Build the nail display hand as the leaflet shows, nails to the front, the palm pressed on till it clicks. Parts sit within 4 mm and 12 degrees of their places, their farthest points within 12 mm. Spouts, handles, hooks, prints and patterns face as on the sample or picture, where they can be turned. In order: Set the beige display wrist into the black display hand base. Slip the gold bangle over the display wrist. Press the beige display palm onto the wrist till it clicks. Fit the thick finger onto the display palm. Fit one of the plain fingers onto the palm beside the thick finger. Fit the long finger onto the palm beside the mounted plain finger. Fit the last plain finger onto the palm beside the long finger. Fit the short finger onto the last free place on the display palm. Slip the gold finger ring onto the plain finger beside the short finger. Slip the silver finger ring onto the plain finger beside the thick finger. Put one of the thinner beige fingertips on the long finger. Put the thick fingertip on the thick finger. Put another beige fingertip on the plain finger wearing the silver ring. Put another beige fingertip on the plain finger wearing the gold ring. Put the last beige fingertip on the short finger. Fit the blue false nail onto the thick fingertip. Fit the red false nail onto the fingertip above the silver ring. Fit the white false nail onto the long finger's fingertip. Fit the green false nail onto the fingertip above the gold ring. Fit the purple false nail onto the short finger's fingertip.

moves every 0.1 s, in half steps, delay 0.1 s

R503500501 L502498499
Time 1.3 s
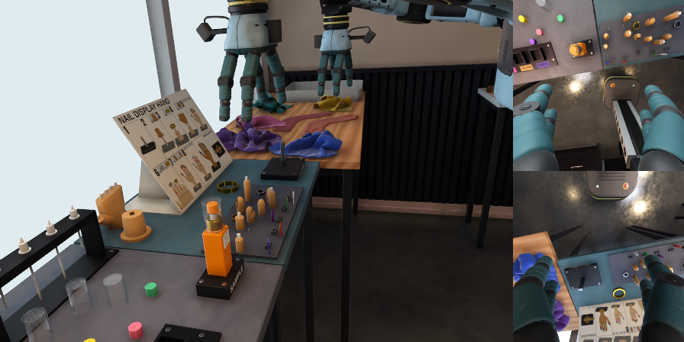C521 R549539496500600500456500410112t519434631i519566631m481566631r481434631e612496537 L499530407500600500544500590112t519566631i519434631m481434631r481566631e538486342

B502500500
B508499499
R502498499 L503500501 B516498497
B525498495
B533497494
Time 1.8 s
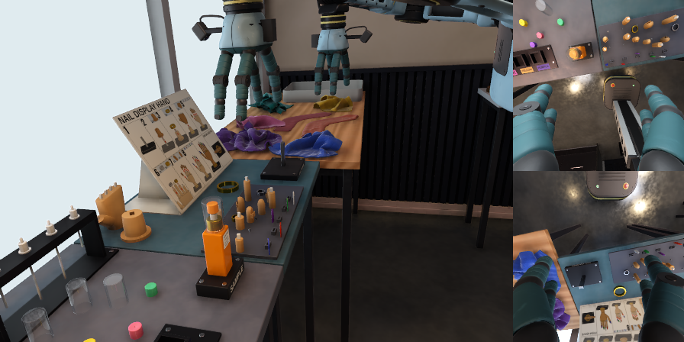C521 R546539498500600500455500411112t519434631i519566631m481566631r481434631e610496539 L496529409500600500545500589112t519566631i519434631m481434631r481566631e535486344

B540497494
B545496493
B549495492
B553495491
B555495490
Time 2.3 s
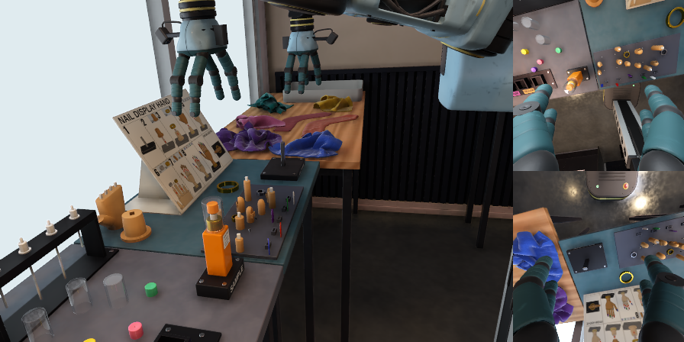C521 R528539513500600500453500412112t519434631i519566631m481566631r481434631e595496551 L476530425500600500547500588112t519566631i519434631m481434631r481566631e516486358

B556495490
B556494491
B555495491
B551495491
B547496492
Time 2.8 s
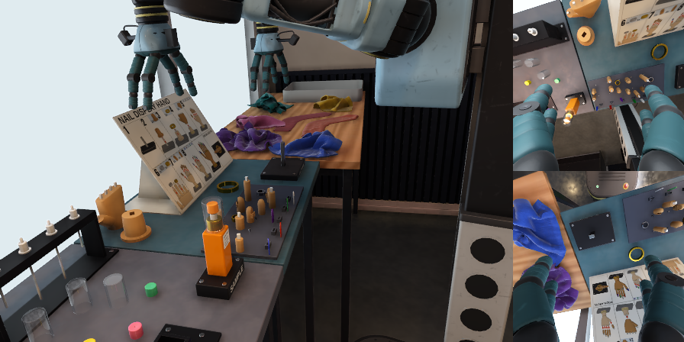C521 R507540532500600500450500413112t519434631i519566631m481566631r481434631e575496568 L452530446500600500550500587112t519566631i519434631m481434631r481566631e489486377

B541496493
B535497494
B528497495
B520498497
B512499498
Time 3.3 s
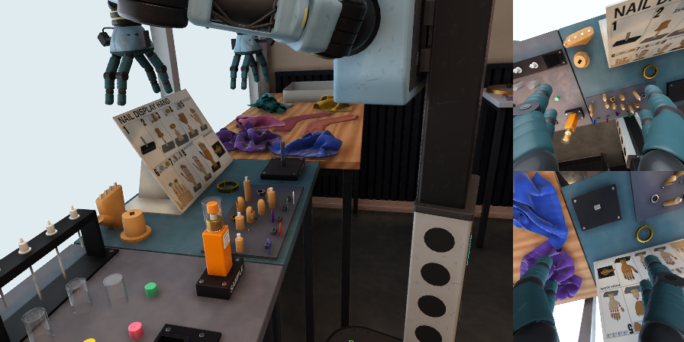C521 R494539545500600500448500415112t519434631i519566631m481566631r481434631e562495580 L436530461500600500552500585112t519566631i519434631m481434631r481566631e471486391

hold
hold
hold
hold
hold
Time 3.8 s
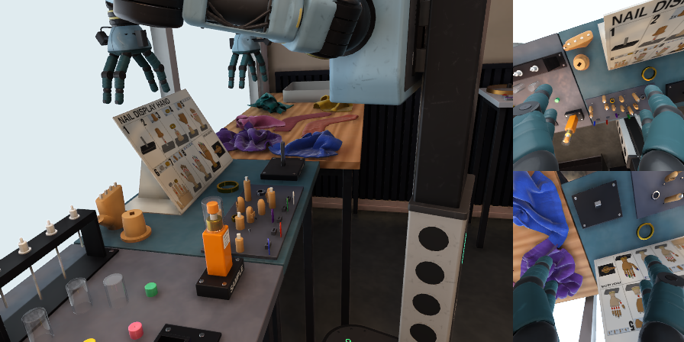C521 R493539546500600500448500415112t519434631i519566631m481566631r481434631e560495582 L436529461500600500552500585112t519566631i519434631m481434631r481566631e468486393

R506500515500504500500 L497514497t500497500i500504500m500504500r500496500
R519500529500510500500 L493530490t500488500i500512500m500512500r500488500
R537498554500518500500 L490556478t500488500i500512500m500512500r500488500
R550498574500526500500 L485580471t500489500i500511500m500511500r500489500
R560498594500532500500 L481600467t500489500i500511500m500511500r500489500
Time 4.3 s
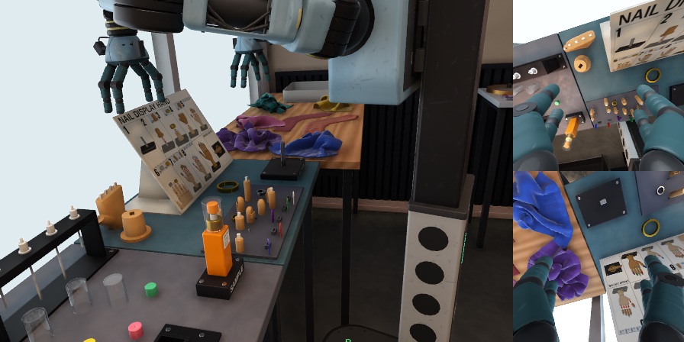C521 R496539552500600500442500419112t519434631i519566631m481566631r481434631e563496583 L433536460500600500552500585094t519555631i519445631m481445631r481555631e469488392

R565500605500536500500 L476612465t500489500i500511500m500511500r500489500
R568500610500538500500 L474618461t500489500i500511500m500511500r500489500
R568500612500540500500e585502515 L474618461t500489500i500511500m500511500r500489500
R568498612502540499500e583498510 L476612460t500490500i500511500m500511500r500489500
R570498611502540499500 L478602464t500497500i500505500m500505500r500494500
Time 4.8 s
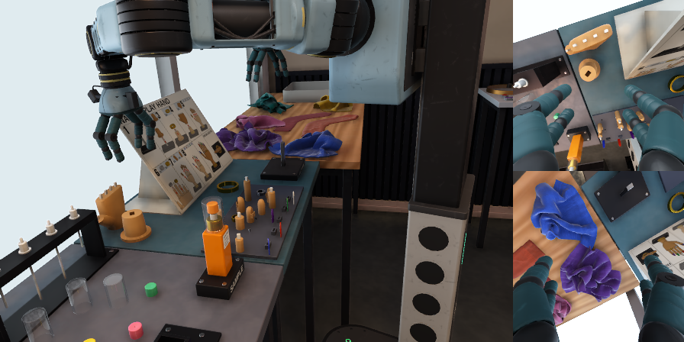C521 R510539575500600499422499437112t519434631i519566631m481566631r481434631e582498589 L428561452501600500552500585062t519538631i519460631m481460631r481540631e469496388

R569498609502538499500 L484580472t500485497i500523496m500523496r500476496
R568500610502538499500 L489556481t500496499i500506499m500506499r500494499
R564500603502536499500 L495530489t500482496i500526493m500526493r500475493
R559500594501534497500 Lt500505501i500493501m500493501r500508501
R547498573502526499500
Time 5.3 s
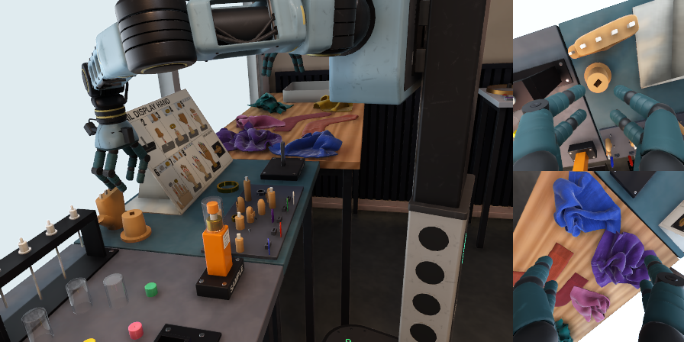C521 R524539599500600500407500462112t519434631i519566631m481566631r481434631e598498589 L424575447500600500552500585027t519523629i519480629m481480629r481520629e469501388

R533498551502518499500 L502498499r500514503
R518498527
R508500509500504500500
R503500501 Lr500501500
hold
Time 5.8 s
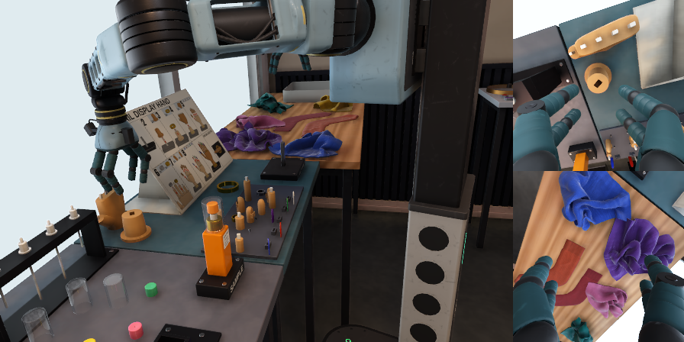C521 R529539608500600500404500472112t519434631i519566631m481566631r481434631e602499589 L424575447500600500552500585049t519532631i519468631m481468631r481532631e469501388

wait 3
R503498497 L503498497
hold
R503498497
hold
hold
L502512499
L502528499
L503552497e491510515
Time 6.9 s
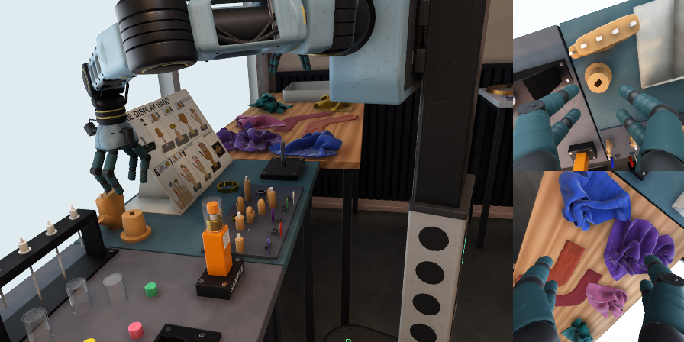C521 R529539607500600500404500472112t519434631i519566631m481566631r481434631e603499589 L425575447500600500552500585049t519532631i519467631m481467631r481533631e469501387

L503568497e492514517
L503572497e491516519
L501566497
L502552499
L502544499
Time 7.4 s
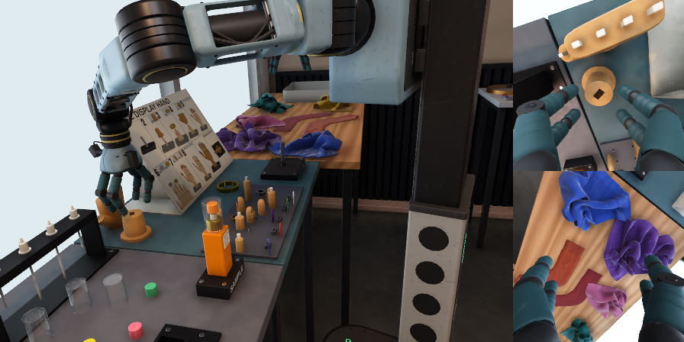C521 R529539607500600500404500472112t519434631i519566631m481566631r481434631e603499589 L425589447501600500552500585049t519532631i519467631m481467631r481533631e468504391

L504536498
L501530497
L503520497
hold
hold
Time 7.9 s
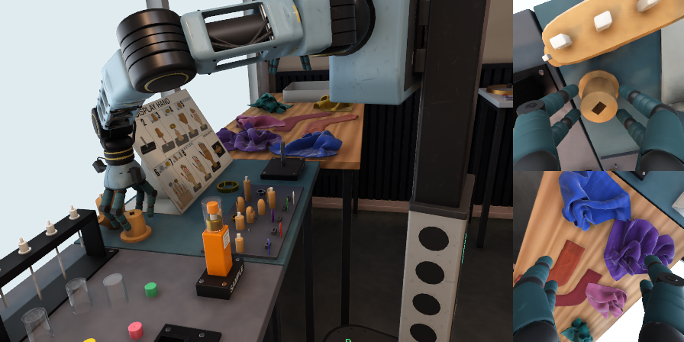C521 R529539607500600500404500472112t519434631i519566631m481566631r481434631e603499589 L425597446500600500552500585049t519532631i519467631m481467631r481533631e467507393

L502498499t500495500i500505500m500505500r500495500
hold
Lt500495500i500505500m500505500r500495500
Lt500495500i500505500m500505500r500495500
Lt500495500i500505500m500505500r500495500
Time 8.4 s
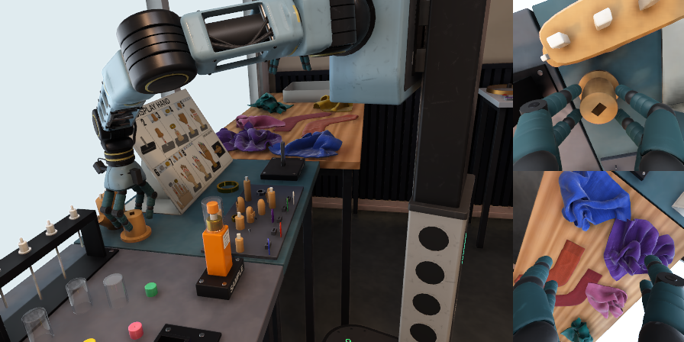C521 R529539607500600500404500472112t519434631i519566631m481566631r481434631e603499589 L425597446500600500552500585040t519528631i519471631m481471631r481529631e467507393

Lt500495500i500505500m500505500r500494500
Lt500501500i500501500m500505500r500494500
Lt500501500m500501500r500498500
Lt500493498i500510497m500509497r500491497
Lt500487496i500518494m500517494r500483494
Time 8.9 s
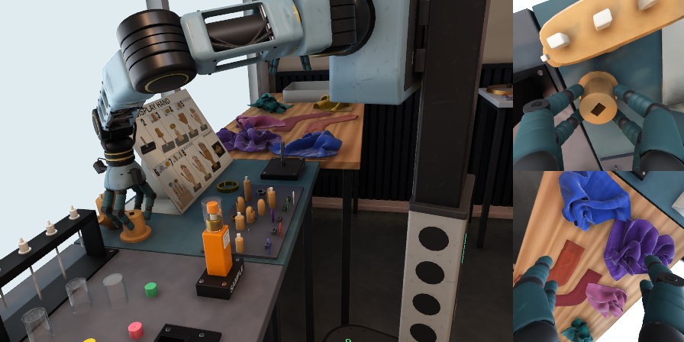C521 R529539607500600500404500472112t519434631i519566631m481566631r481434631e603499589 L425597447500600500552500585036t519526631i519474631m481476631r481524632e467507393

Lt500487496i500519494m500518494r500482493
Lt500489497r500483494
hold
hold
L502484499
L502468499
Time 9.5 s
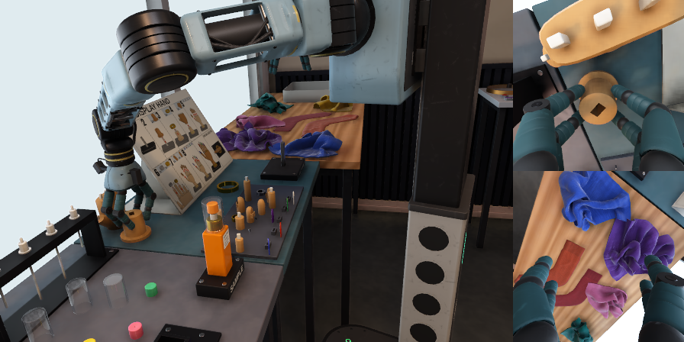C521 R529539607500600500404500472112t519434631i519566631m481566631r481434631e603499589 L425597446500600500552500585031t519523630i519475631m481478631r481522631e467507393

L503446501
L509430507500502500500
L527414521500504500500t500488496i500521493m500519493r500481493
L545406539500508500500t500486496i500523492m500521492r500479492
L563410560500512500500t499485495i500525491m500523491r500477491
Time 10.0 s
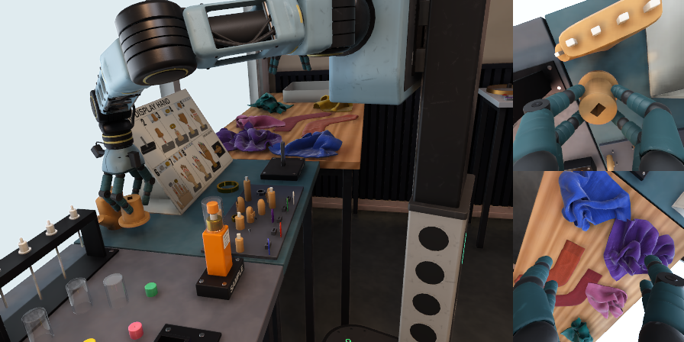C521 R529539607500600500404500472112t519434631i519566631m481566631r481434631e603499589 L426586448500600500553500585031t519523630i519476631m481478630r481522631e468504390

L577422571500516500500
R502498499 L587436580500518500500e487476530
L593448584499520498500e482476543
L597458588499520498500e478476555
L600466589499520498500
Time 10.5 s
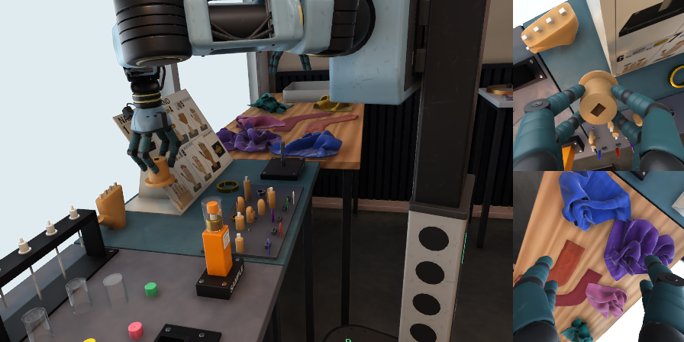C521 R529539607500600500404500472112t519434631i519566631m481566631r481434631e602499589 L442570463499600500562501578031t519523630i519476631m481478630r481521631e467498392

L602472593502520499500
L604476592502520499500
L603480592502520499500
L603484592499520498500
L604490594499520498500e491490609
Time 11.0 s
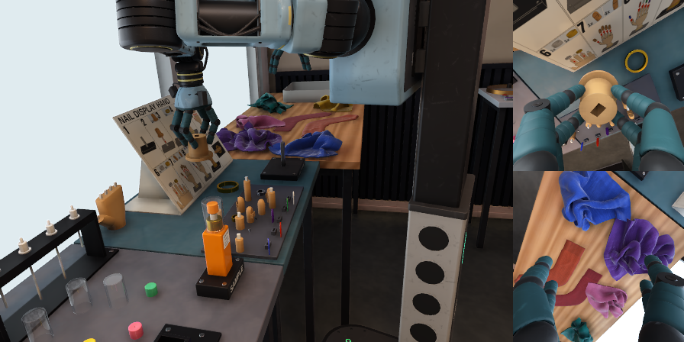C521 R529539607500600500404500472112t519434631i519566631m481566631r481434631e602499589 L463564483499600500573501568031t519523630i519476631m481478630r481521631e463495407

L604494594501520497500e499490612
Re496494500 L604496594502520499500
L603498592502520499500
L603502592502522499500
L604506592502522499500
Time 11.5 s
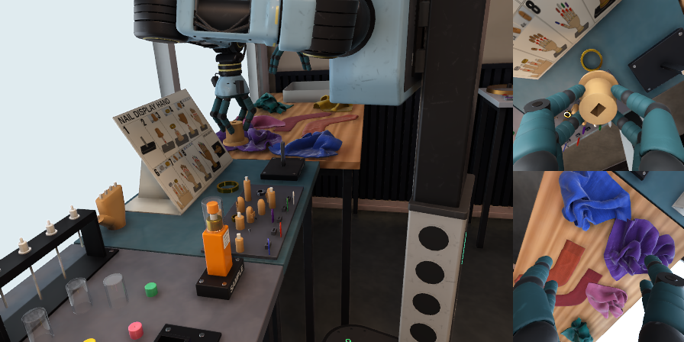C521 R529539608500600500404500472112t519434631i519566631m481566631r481434631e603499589 L485562504499600499582501557031t519523630i519476631m481478630r481521631e463493432

L604512592502520499500
L601516591502520499500
L597524587502518499500
L586530578504518498500
L567532558504514498500
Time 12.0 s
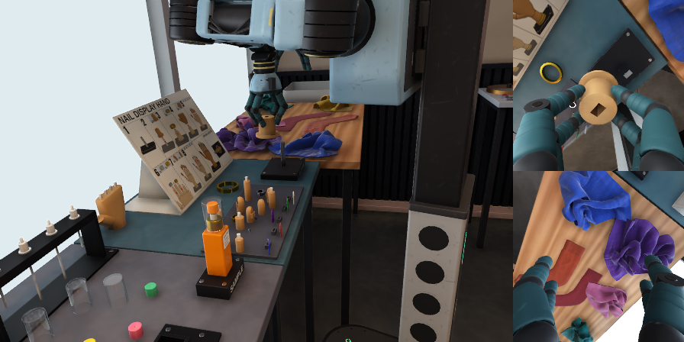C521 R530539608500600500404500472112t519434631i519566631m481566631r481434631e603498589 L507565524499600498590502543031t519523630i519476631m481478630r481521631e472496458

L542532536
L520522515503504501500
hold
hold
hold
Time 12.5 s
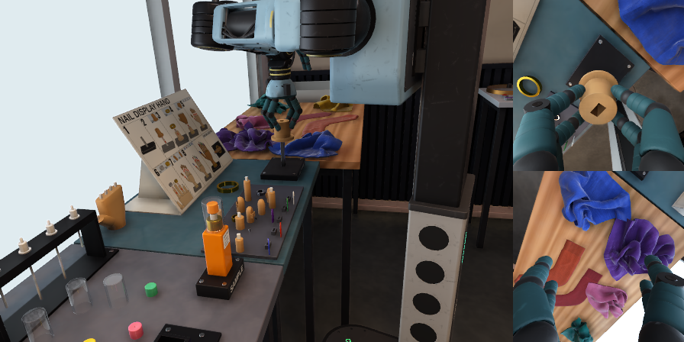C521 R529539608500600500404500472112t519434631i519566631m481566631r481434631e602498589 L516571532499600499593501537031t519523630i519476631m481478630r481521631e480500467

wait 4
L500498496
hold
hold
hold
L501502497
L498506496
L498510496499500498500i501525490
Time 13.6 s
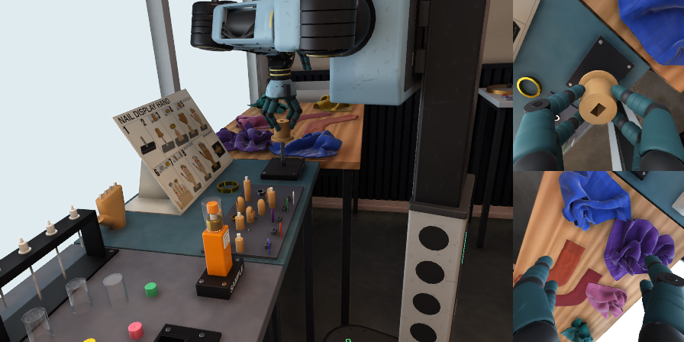C521 R529539608500600500404500472112t519434631i519566631m481566631r481434631e603498589 L516571532499600500593501537031t519523630i519476631m481478630r481521631e479500467

L498510496
L500512496
L502512495
L503512497
L501510497
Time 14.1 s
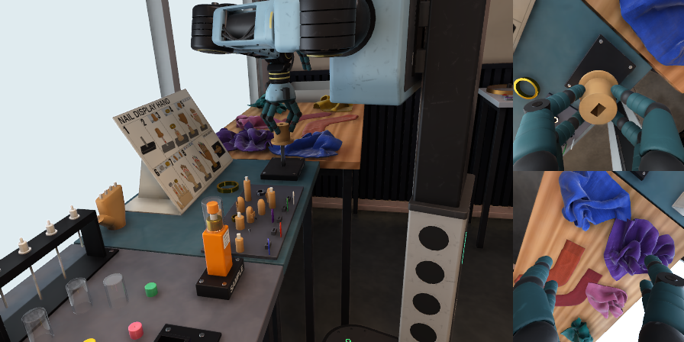C521 R529539608500600500404500472112t519434631i519566631m481566631r481434631e603498589 L516574532500600499593500537030t519523630i519476631m481478630r481521631e479501467

L501508497
hold
hold
hold
L501510497
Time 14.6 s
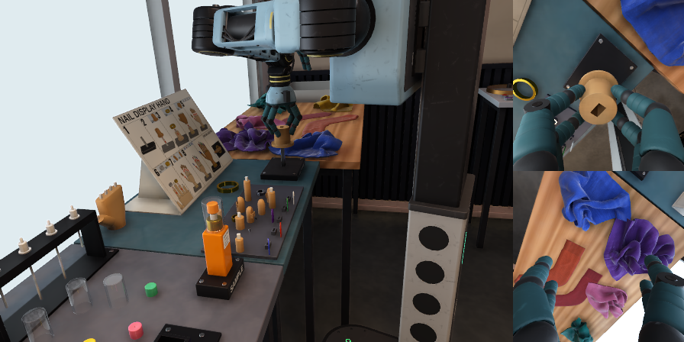C521 R529539608500600500404500472112t519434631i519566631m481566631r481434631e603498589 L516576532500600499593501537030t519523630i519476631m481478630r481521631e480502467

L501524497
L500538496
L500544496
L500544496
L501546497
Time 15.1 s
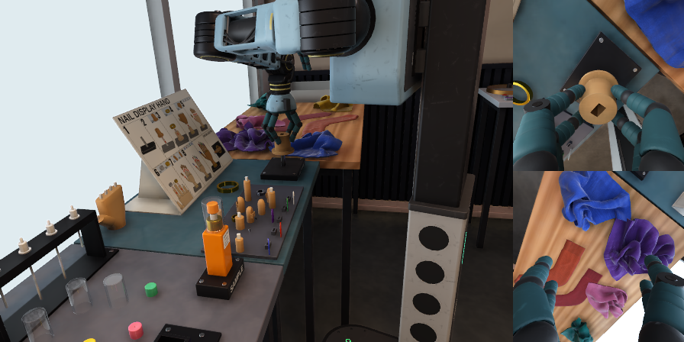C521 R529539608500600500404500472112t519434631i519566631m481566631r481434631e603498589 L516582532500600499593500537030t519523630i519476631m481478630r481521631e480505468

L500546496
L501544497
L500536496
L501526497
hold
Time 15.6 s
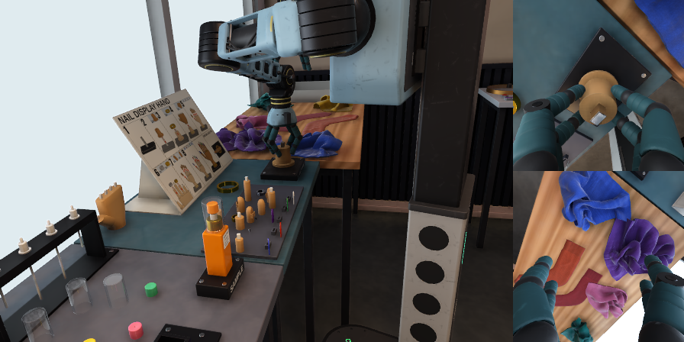C521 R529539608500600500404500472112t519434631i519566631m481566631r481434631e603498589 L516592532500600499593500537030t519523630i519476631m481478630r481521631e482510469

L501506497
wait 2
Lt500489497i501519494m501518494r501483494
Lt500496499i500507498m500506498r500494498
Lt500501500i500499500m500499500r500501500
Lt500503500i500497500m500497500r500503500
Lt500504500i500497500m500497500r500503500
Lr500503500
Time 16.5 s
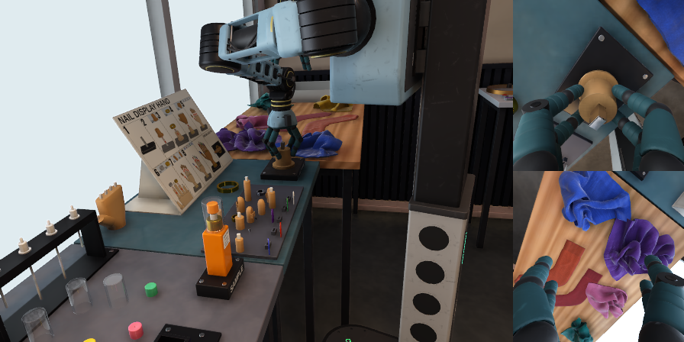C521 R530539608500600500404500472112t519434631i519566631m481566631r481434631e602498589 L516593532500600500593500537035t519524630i519474631m481476630r481523631e482511469

Li500498500m500498500
Li500499500
L500496496i500501500m500498500r500503500
L500482496i500500501
L500466496t500501501m500498501
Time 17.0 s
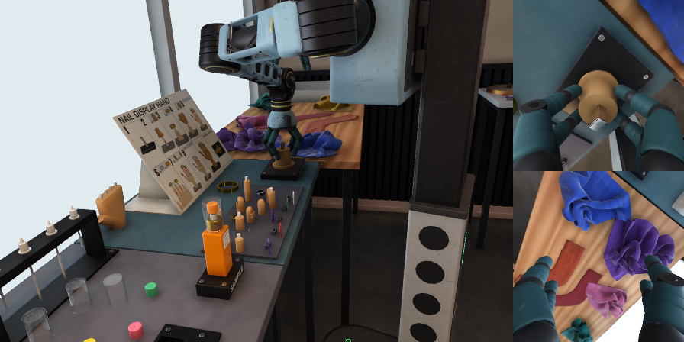C521 R529539608500600500404500472112t519434631i519566631m481566631r481434631e602498589 L516593532500600499593500537039t519527630i519472631m481473630r481527631e482511469

L501450497
L501440497t500507501i500494500m500493501r500507501
L498436496t500513500i500487499m500487500r500513500
L492438492i500488500
L474450481i500492500r500508500
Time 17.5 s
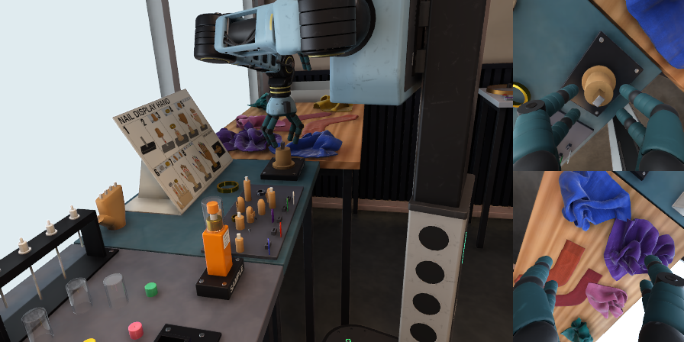C521 R530539608500600500404500472112t519434631i519566631m481566631r481434631e603498589 L516582532500600500593500537056t519537631i519465631m481465631r481535631e480506468

L453466468
L428488451
R500498496 L410508439
L400526430500500500500
L397540429
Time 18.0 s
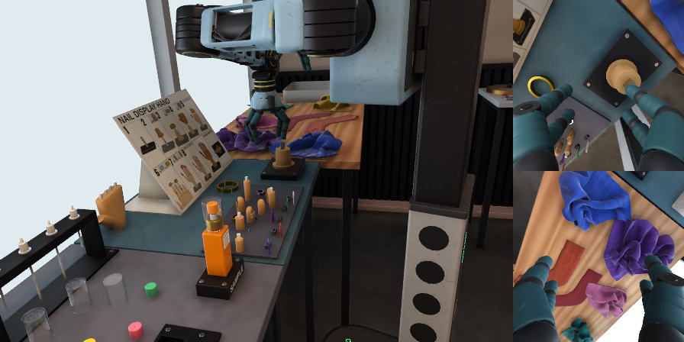C521 R529539608500600500404500472112t519434631i519566631m481566631r481434631e602498589 L502578524500600500593500537065t519541631i519460631m481459631r481541631e473502458

L397550429
L400556430e471512430
L406560434
L416560443
L438554457
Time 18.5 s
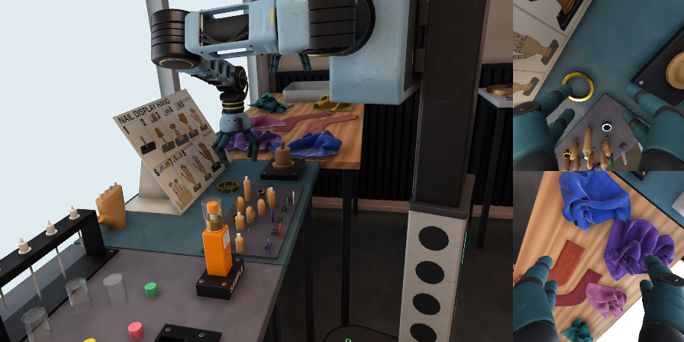C521 R530539608500600500404500472112t519434631i519566631m481566631r481434631e603498589 L481589509500600500593500537065t519541631i519459631m481459631r481541631e465505441

L459542472
L480524485
L494512492
hold
hold
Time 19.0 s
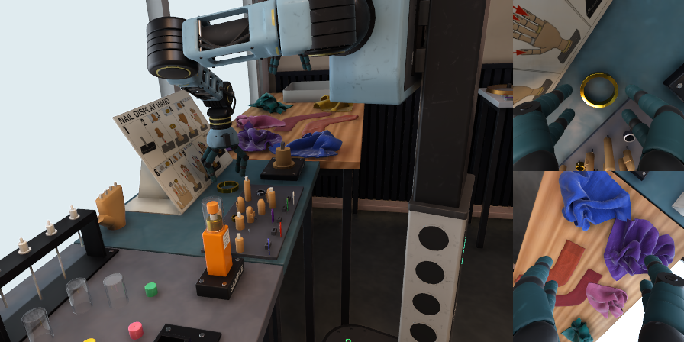C521 R530539608500600500404500472112t519434631i519566631m481566631r481434631e603498589 L473596505500600500593500537065t519541631i519459631m481459631r481541631e463508436

hold
L501508497
L501520497
L501532497
L500536500
L501534497
